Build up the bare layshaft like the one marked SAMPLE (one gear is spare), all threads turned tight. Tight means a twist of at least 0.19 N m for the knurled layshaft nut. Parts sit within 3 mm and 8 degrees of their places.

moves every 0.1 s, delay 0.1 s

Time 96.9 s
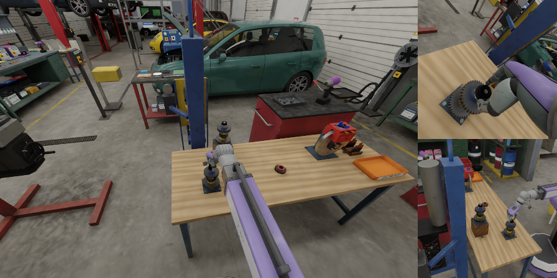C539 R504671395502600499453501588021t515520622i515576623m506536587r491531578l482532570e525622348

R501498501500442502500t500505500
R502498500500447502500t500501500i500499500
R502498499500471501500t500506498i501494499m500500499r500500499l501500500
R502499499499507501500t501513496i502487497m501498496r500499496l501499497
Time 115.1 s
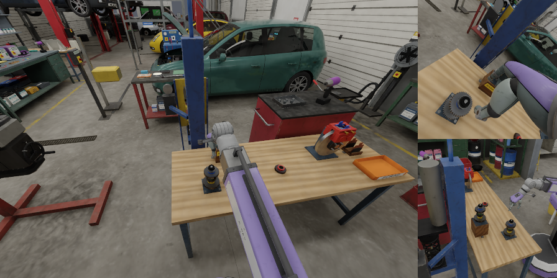C539 R504640395500600501479499598043t515506622i515592622m506536586r491531578l482532569e520597345

Ri500498500
hold
hold
hold
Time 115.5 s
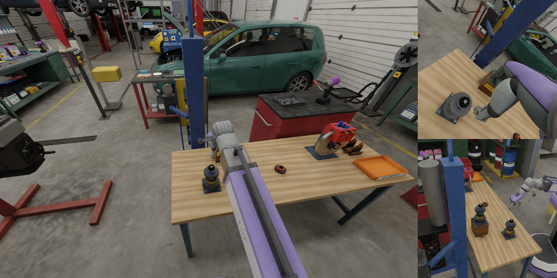C539 R504639395500600501479499598043t515505622i515590622m506536587r491531578l482532570e520596345

hold
hold
hold
hold
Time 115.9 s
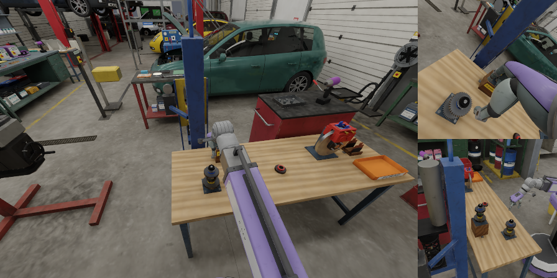C539 R504640395500600501479499598043t515505622i515590622m506536587r491531578l482532570e520596345

hold
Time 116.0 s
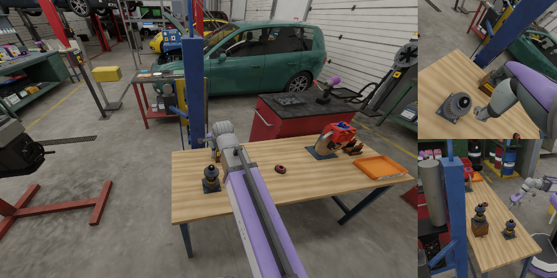C539 R504640395500600501479499598043t515505622i515590622m506536587r491531578l482532570e520596345

hold
hold
hold
hold
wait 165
done
